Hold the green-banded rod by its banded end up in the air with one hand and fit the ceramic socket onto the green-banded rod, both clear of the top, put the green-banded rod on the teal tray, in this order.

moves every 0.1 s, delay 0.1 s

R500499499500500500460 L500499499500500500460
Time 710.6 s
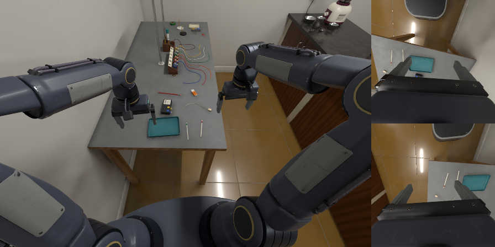C553 R544621359500600500401500486110e568537289 L452623341500600500401500486110e424535274

R499501502500502500460 L504502503502500500460
R498503506501506500460 L510506509504501500460
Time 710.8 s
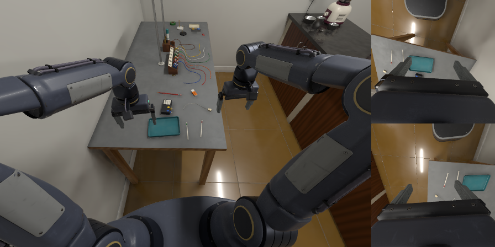C553 R544621359500600500401500487110e568537289 L452623342500600500401500486110e424535274

R497506511501510500500 L517510517506501501500
R497508515502513500460 L523513525509501501500
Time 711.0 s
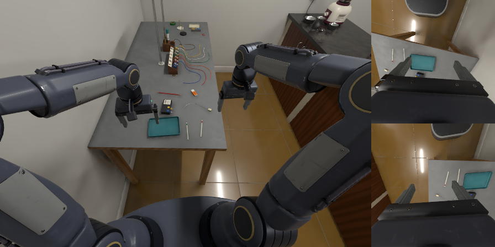C553 R543623361500600501400500492089e567537290 L454625344500600503401500487107e425535276

R497510519502516499460 L528517530511501501460
R496511521502518499461 L530518532513502501460
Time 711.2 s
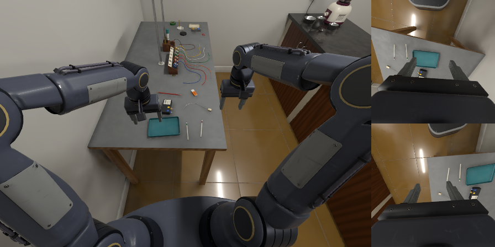C553 R543625365500600502400500503060e566538293 L460628351499599510401500488078e428536280

R495512521502519500500 L530517530513502501460
R495512521502519500500 L526515526511501501460
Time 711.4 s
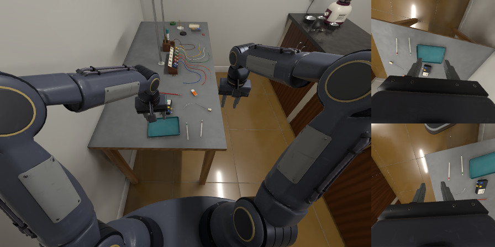C553 R542627370501600503402501518031e564540298 L467632358498598520401500489049e432538285

R496512520503519499500 L519511520508501501500
R495513521503519499500 L513507514506501500500
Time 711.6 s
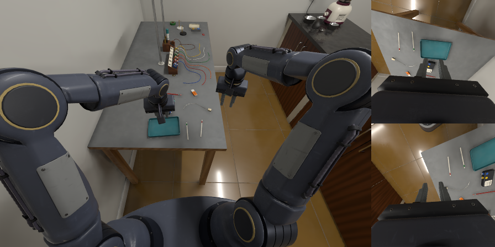C553 R541630375502600504405501532028e562542302 L472636363497596526401500490020e437539288

R495513520502519499500 L507504507504501500500
R495513520502519500500 L502501502502500500500
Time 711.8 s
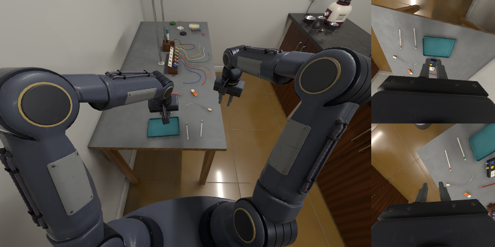C553 R540633379503600505411501545028e560544306 L474637366497595530400500490016e440540291

R495513520503518500500
R496514520503518499500
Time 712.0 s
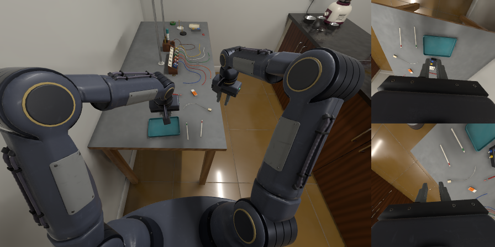C553 R539636384504600506418500557028e557546310 L475637366497595531400500490016e441541291

R496514520502519499500
R496514520502519500500
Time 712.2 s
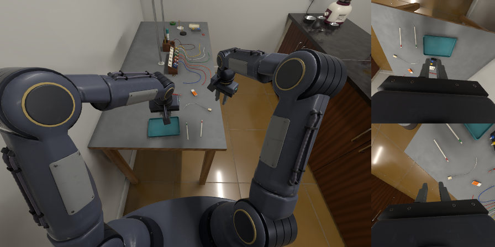C553 R538640389506600507427500568028e555549314 L475637366497595531400500490016e441541291

R495515519502519500500
R496515519503518499500
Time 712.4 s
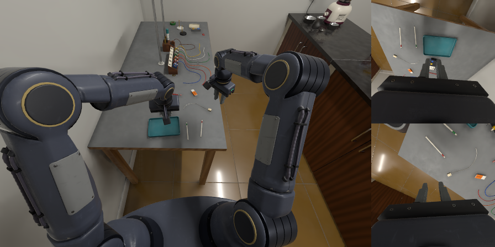C553 R537643393507600507438499578028e552552318 L475637366497595531400500490016e441541291

R496515519503518499500
R496515518502519500500
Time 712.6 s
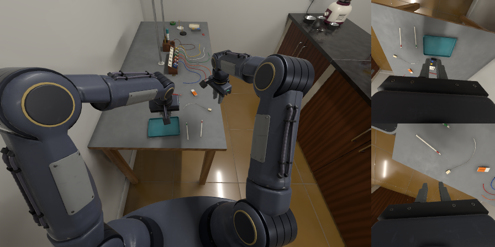C553 R537647398509599508450498586028e548555322 L475637366497595531400500490016e441541291

R496517517502519500500
R496517517503518499500
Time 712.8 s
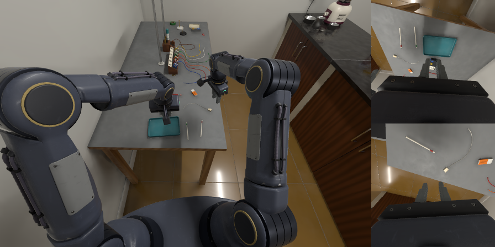C553 R536650402510599507463497593028e545559326 L475637366497595531400500490016e441541291

R496518517503519499500
R496517516502518500500
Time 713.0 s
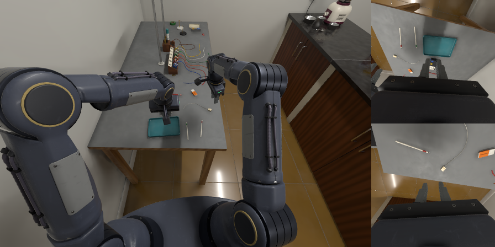C553 R535654406512599508476495597028e542564329 L475637366497595531400500490016e441541291

R497519516502519500500
R497520515503519499500
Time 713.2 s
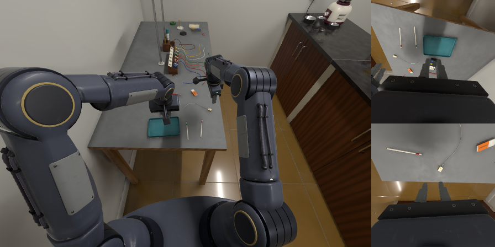C553 R534658410513599507491494599028e540569333 L475637366497595531400500490016e441541291

R497520514503518499500
R497521513502519499500
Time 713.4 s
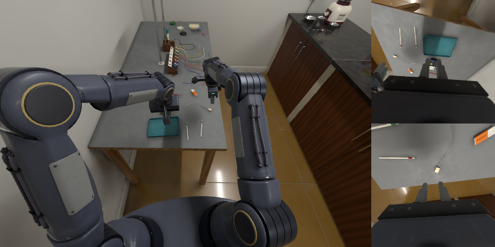C553 R533663413514599507505492600028e537575336 L475637366497595531400500490016e441541291

R498522511502519500500
R497523509503519500500
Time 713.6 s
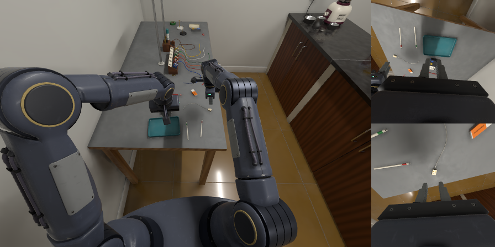C553 R533668416516599506519491598028e535582339 L475637366497595531400500490016e441541291

R498521507503517499500
R499519505502515499500
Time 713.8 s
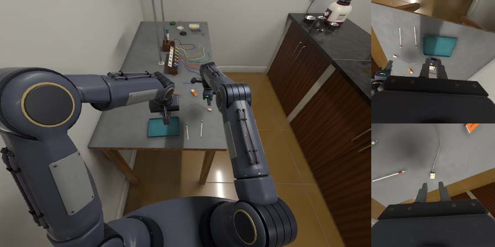C553 R533673418517598505533489594028e533588341 L475637366497595531400500490016e441541291

R500516503501510500500
R500515501501505500500
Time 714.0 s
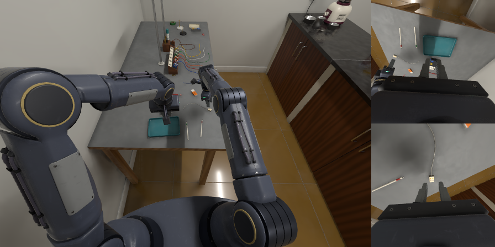C553 R533677419518598504542488590028e532594342 L475637366497595531400500490016e441540291

R500510500501502500500
hold
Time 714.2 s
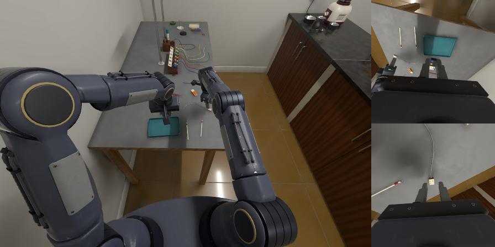C553 R532680420518598504545488589028e531598343 L475637366497595531400500490016e441540291

R500500499
hold
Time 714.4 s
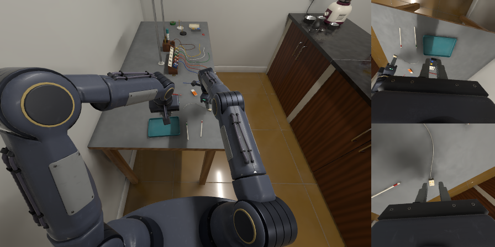C553 R533681420518598505545488588028e531599343 L475637366497595531400500490016e441540291

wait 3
R500498498
R500498497
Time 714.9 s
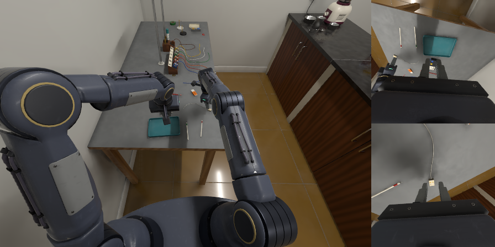C553 R532681420518598505545488588028e531599343 L475637366497595531400500490016e441541291

L500499498
hold
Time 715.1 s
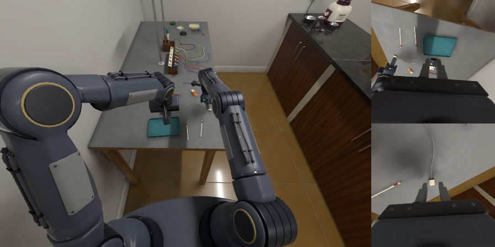C553 R533681419518598505545488588028e531598343 L475637366497595531400500490016e441541291

hold
R499500498
R499507499
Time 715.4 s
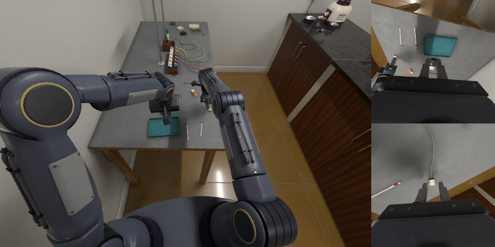C553 R533681419518598505545488588028e531598343 L475637366497595531400500490016e441540290

R499516499499499500500
R500518499
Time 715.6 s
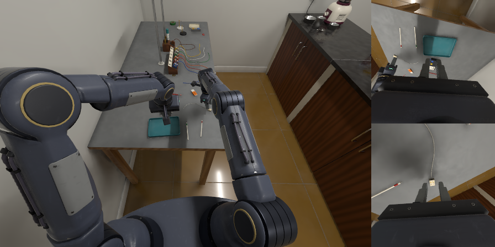C553 R532682420518598505545488588028e531599343 L475637366497595531400500490016e441540291

R500514499
R500509499
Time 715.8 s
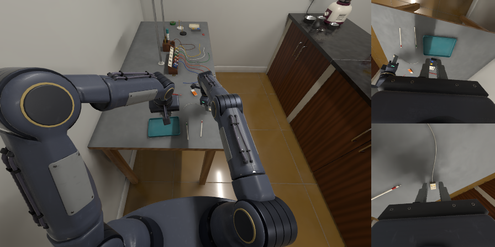C553 R532686419518598504544489589028e531603343 L475637366497595531400500490016e441540290

R500505498
hold
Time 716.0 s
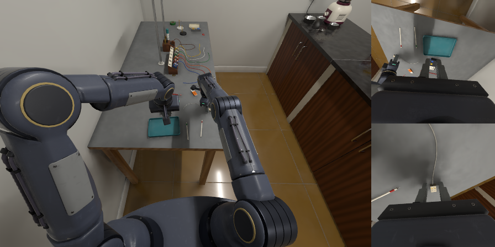C553 R532689420518598504544489589028e531605344 L475637366497595531400500490016e441540290

R500500499
hold
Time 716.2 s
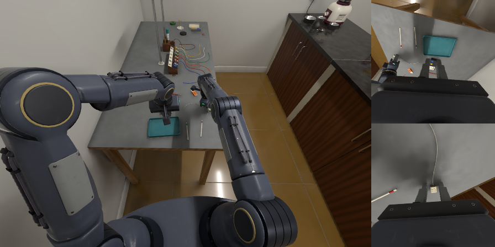C553 R532689419518598504544488589028e531605344 L475637366497595531400500490016e441540290

hold
R500500498500500500471
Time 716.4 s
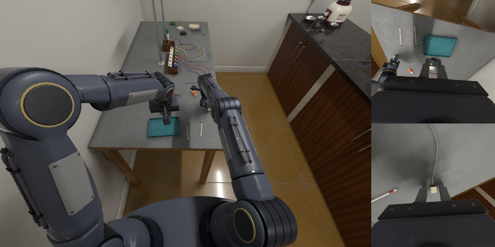C553 R532689420518598504544489589028e531605344 L475637366497595531400500490016e441540291

hold
hold
hold
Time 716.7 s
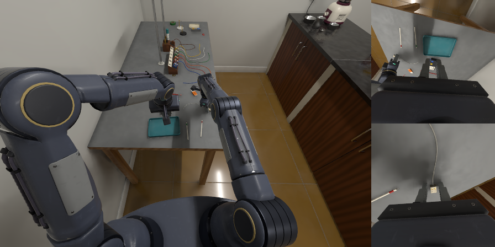C553 R532690420518598504544489589028e531605344 L475637366497595531400500490016e441540291

R500499499
hold
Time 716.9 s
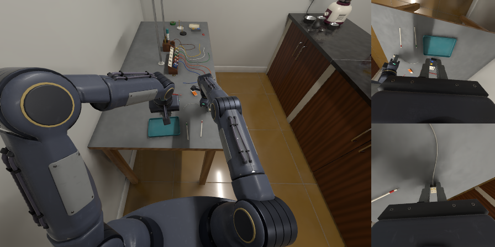C553 R532689419518598504544489589015e531605344 L475637366497595531400500490016e441540291

hold
hold
R500493499501500500500 L505504505501500500500
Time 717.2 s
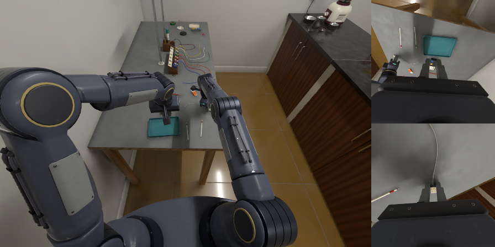C553 R532689419518598504544489589015e531605344 L475637366497595531400500490016e441540291

R501484499501501500500 L512510512502500500500
R501473498 L518517517504501500500
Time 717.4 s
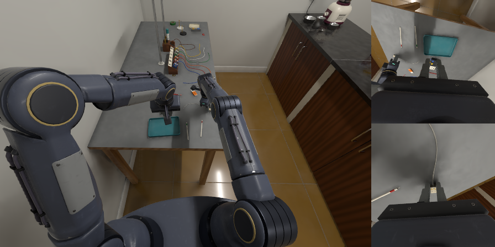C553 R532688419518598504544488589015e531604344 L477639367497595531400500490016e442541291

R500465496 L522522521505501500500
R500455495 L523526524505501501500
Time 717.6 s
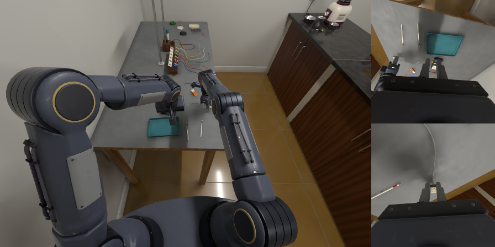C553 R532681419518598504545488589015e531599343 L481643372498594534400501491016e446544295

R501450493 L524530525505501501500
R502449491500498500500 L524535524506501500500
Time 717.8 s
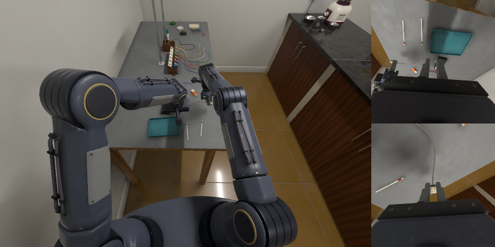C553 R532671418518598505545488588015e531592341 L486649377497593537400500492016e452548300

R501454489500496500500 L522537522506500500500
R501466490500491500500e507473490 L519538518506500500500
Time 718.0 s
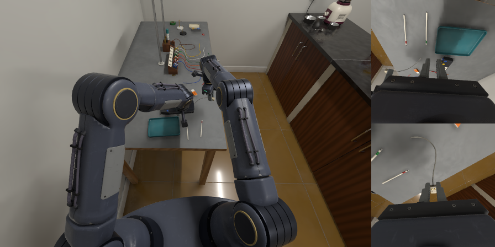C553 R533661416517598505543488589015e532583339 L491657382497591541400500492016e459554305

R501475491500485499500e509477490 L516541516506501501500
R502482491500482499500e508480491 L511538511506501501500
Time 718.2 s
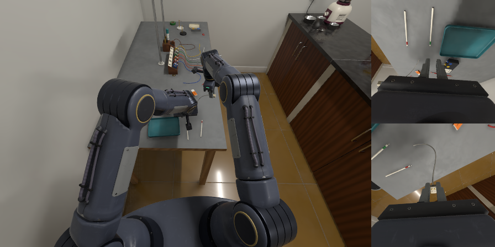C553 R533654415517598507535487593015e533576336 L495666387497589545400500492016e466560309

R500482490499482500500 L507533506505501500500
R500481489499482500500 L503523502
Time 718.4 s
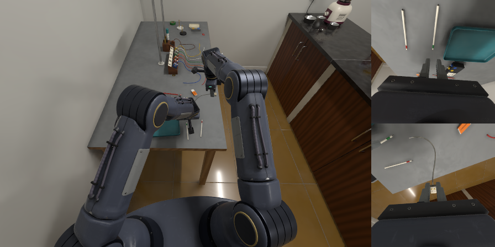C553 R534650413517598509522487597015e535571333 L498674389496588548400500493016e472567311

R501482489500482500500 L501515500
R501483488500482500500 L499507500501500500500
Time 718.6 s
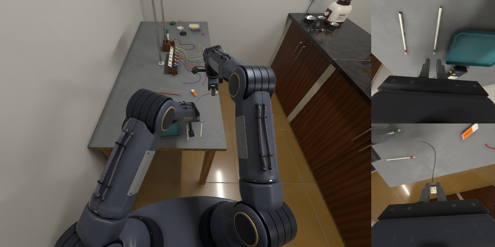C553 R534647411515598511508488599015e537566331 L498679390496587549400500493016e475571312

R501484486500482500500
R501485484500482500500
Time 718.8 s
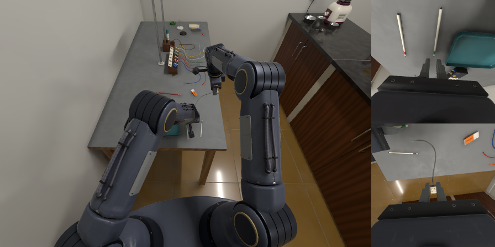C553 R534643408513598513494488599015e539562328 L498681390496587550400500493016e477572312

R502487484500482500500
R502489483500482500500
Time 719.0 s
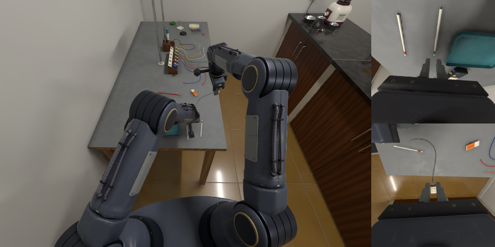C553 R535640405512598515480488597015e542557324 L498680390496587550400500493016e477572312

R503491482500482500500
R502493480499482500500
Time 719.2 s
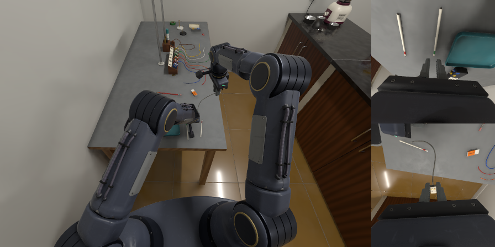C553 R535638401509598516467488594015e545554321 L498680390496587550400500493016e477572312

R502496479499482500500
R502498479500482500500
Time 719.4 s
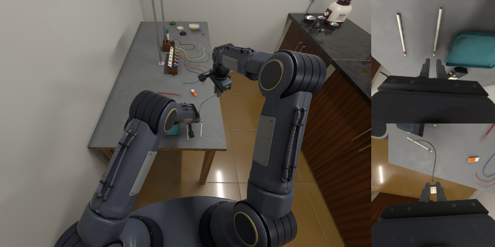C553 R536637397507598517454488588015e548550317 L498680390496587550400500493016e477572312

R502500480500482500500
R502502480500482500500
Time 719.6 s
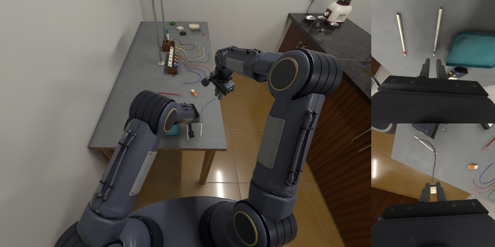C553 R536637393505598518443488581015e551548314 L498680390496587550400500493016e477572312

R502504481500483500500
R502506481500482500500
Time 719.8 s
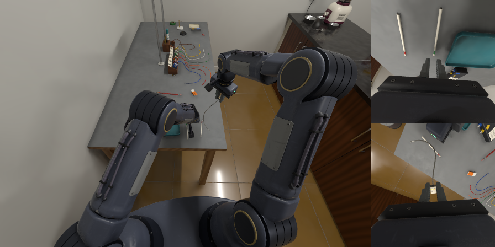C553 R537638389502598519432488572015e554546311 L498680390496587550400500493016e477572312

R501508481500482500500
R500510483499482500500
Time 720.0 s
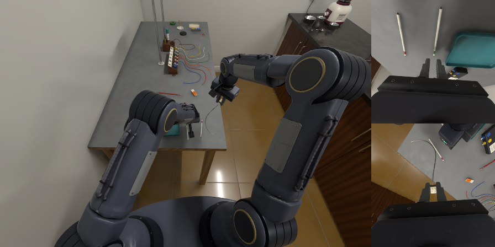C553 R537640385500598519423488562015e557545308 L498680390496587550400500493016e477572312

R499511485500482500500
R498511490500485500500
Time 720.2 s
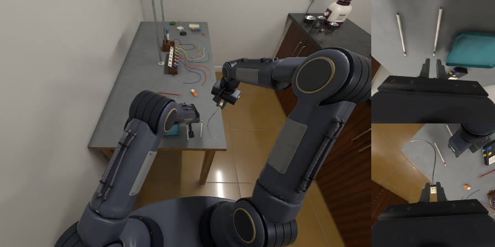C553 R537642382497598518415488551015e559544307 L498680390496587550400500493016e477572312

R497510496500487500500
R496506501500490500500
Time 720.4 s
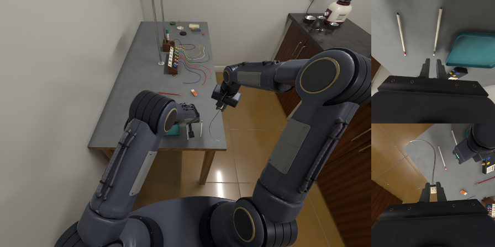C553 R537645380495598518410488541015e561544307 L498680390496587550400500493016e477572312

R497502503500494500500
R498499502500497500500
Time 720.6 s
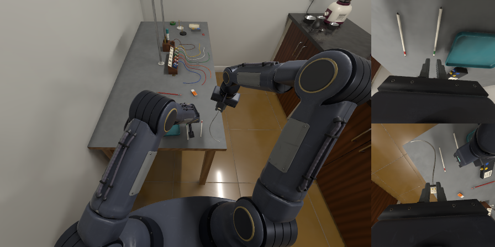C553 R537646381494598517407488535015e562545308 L498680390496587550400500493016e477572312

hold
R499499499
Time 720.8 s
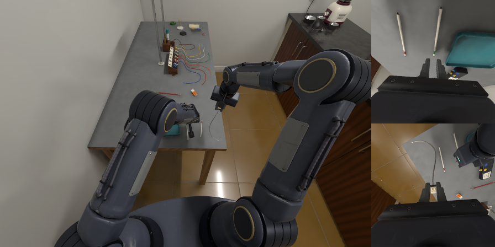C553 R536646381493598517406488533015e562546308 L498680390496587550400500493016e477572312

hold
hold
